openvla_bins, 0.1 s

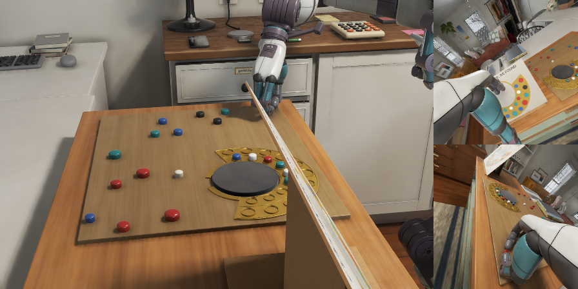R 129 -81 1259, 2 91 42, -46 39 -80, 2, tips 24 40 134, 27 70 136, 9 54 93. L 287 -87 539, 2 90 43, 99 -8 11, 119, tips 21 14 152, 30 -130 154, 6 -130 154. Base. Camera 479, -2 -90 -43

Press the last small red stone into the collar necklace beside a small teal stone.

128 128 128 128 128 128 0 128 128 128 128 129 127 128 128 127 128 128 128 128 128 128 255 128 128 128 128 128 128 128 128 128 128 128 128
